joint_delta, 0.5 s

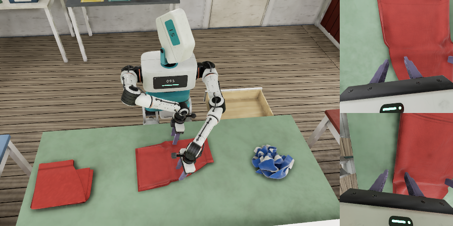R joints 111 0 -114 104 104 -73 5, 354 3 845, 7 -17 -98, 100 3 6, 59. L joints 93 2 -105 41 115 -77 -46, 592 8 846, -5 -21 -98, -99 -13 8, 56. Torso joints 302. Base. Camera 1251 -136 2125, -65 8 -75, 11 99 1

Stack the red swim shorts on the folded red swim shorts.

R477487469487477527506500 L477509497519481535505500 T503 B500500500
